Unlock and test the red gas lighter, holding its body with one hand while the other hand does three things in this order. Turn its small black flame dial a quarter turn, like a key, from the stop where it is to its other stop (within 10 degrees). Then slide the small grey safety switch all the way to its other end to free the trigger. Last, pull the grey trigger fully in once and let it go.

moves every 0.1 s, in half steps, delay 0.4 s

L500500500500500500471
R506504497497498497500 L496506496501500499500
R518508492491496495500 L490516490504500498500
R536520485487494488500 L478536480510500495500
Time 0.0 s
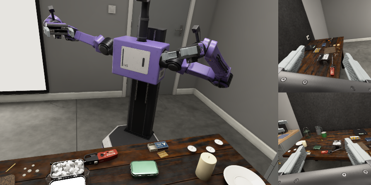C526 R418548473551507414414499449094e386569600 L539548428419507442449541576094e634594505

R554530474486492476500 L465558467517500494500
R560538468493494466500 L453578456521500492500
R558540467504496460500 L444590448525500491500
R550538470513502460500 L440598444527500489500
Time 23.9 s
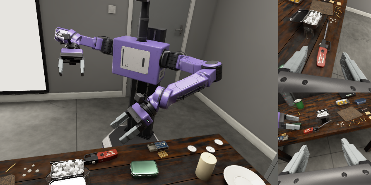C526 R437585445521553418403500475080e385567564 L494617389427557463454500589080e597572464

done
